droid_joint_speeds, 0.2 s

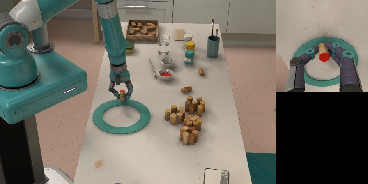R joints -78 60 110 22 6 11, 130 368 31, -1 10 -99, 74 67 6, 12, tips 0 -13 122, 10 13 123, -10 13 123. Torso joints 539. Camera 1234 -532 1000, -62 55 -56, 67 75 -1

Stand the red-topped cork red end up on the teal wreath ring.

[0.00, 0.08, -0.04, 0.26, -0.05, -0.24, 1.00, 0.000, 0.000, 0.000, 0.000, 0.000, 0.000, 0.000, 0.000, 0.000, 0.000]
